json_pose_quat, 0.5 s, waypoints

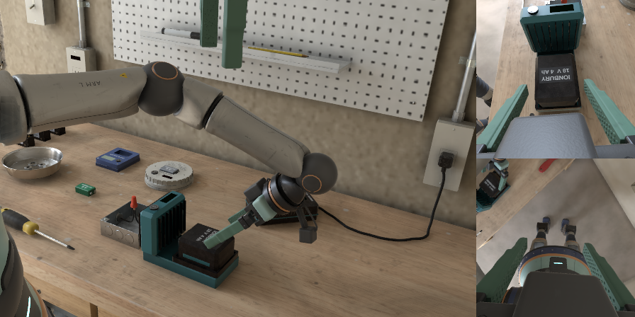R 346 30 506, 0 0 -100, 0 -100 0, 80. L 443 307 102, -51 49 -71, 69 72 0, 80. Camera 216 -453 608, 28 87 -41, 96 -28 6
{"right": {"position": [0.346, 0.030, 0.506], "rotation": [0.001, -1.000, 0.000, -0.001], "gripper": 0.080}, "left": {"position": [0.443, 0.307, 0.102], "rotation": [0.354, -0.346, -0.857, -0.143], "gripper": 0.080}}

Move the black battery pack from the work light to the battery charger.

{"right": {"position": [0.346, 0.030, 0.505]}, "left": {"position": [0.411, 0.340, 0.056], "rotation": [0.369, -0.362, -0.843, -0.150]}}
